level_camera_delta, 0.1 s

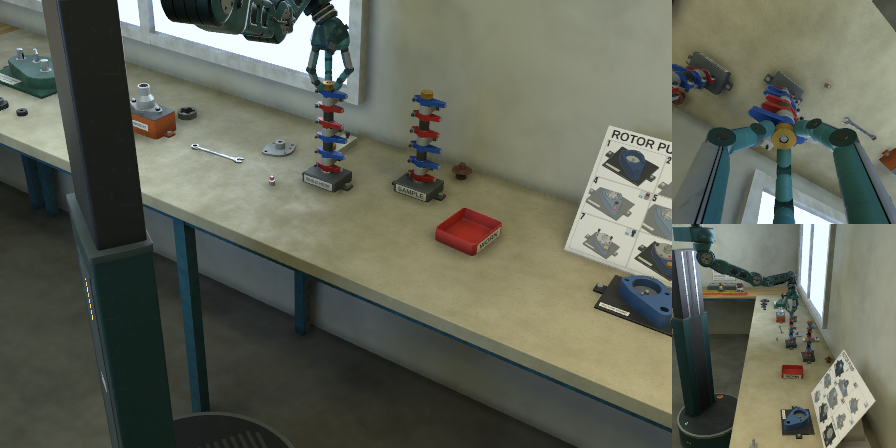R -1 759 1860, 0 100 0, -89 0 46, 27, tips 0 -22 153, 19 11 153, -19 11 153. Base. Camera 1037, 1 53 85, 100 -2 0

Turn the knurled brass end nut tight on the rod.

R500500500500472500503t500499500i500501500m498501500 B500500500
